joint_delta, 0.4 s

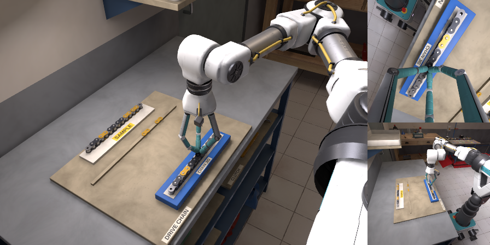R joints 105 65 -92 143 98 -91 77, 416 -217 68, 0 0 -100, 100 0 0, 3, tips 0 -9 199, 3 2 198, -8 7 200. Torso joints 273. Base. Camera 104 314 694, 43 -63 -65, -84 -54 -3

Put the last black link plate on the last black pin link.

R496499497500494503500497t500503499i501500500m503496498 B500500500
